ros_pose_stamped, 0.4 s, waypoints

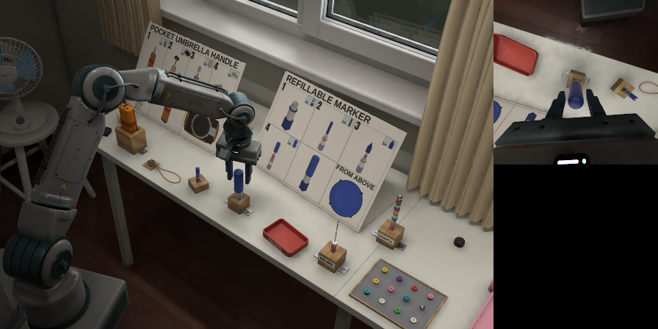R 539 -295 825, 1 -1 -100, 3 100 -1, 40. Camera -590 -659 1887, 73 22 -65, 29 -96 0
pose: {position: {x: 0.5391, y: -0.2946, z: 0.8246}, orientation: {x: 0.013, y: 1.000, z: -0.003, w: 0.003}}
gripper: {position: 0.0401}

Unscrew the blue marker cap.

pose: {position: {x: 0.5393, y: -0.2944, z: 0.8246}, orientation: {x: 0.012, y: 1.000, z: -0.003, w: 0.003}}
gripper: {position: 0.0318}
